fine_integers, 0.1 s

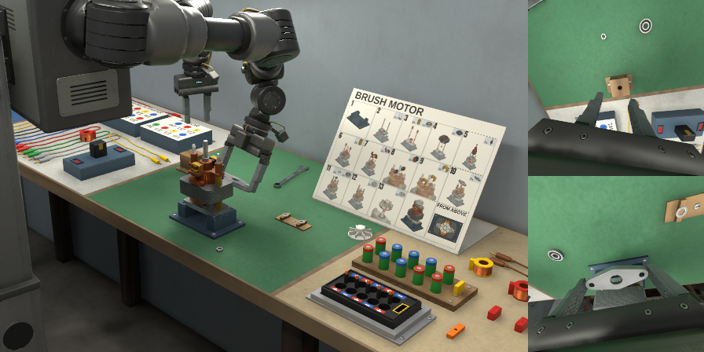R 469 -41 968, -43 3 -90, 12 -99 -9, 104. L 540 240 1032, 1 0 -100, -97 24 -1, 45. Base. Camera -483 -1360 1678, 57 72 -40, 79 -61 1
46870,-4119,96773,-29978,-2188,6663,10392,53982,24005,103187,-19310,24746,-77,4481,0,0,0

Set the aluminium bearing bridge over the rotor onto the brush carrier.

48933,-3139,101262,-28163,-1869,5756,9605,53956,23871,103366,-19337,24780,-94,5781,-12,0,1
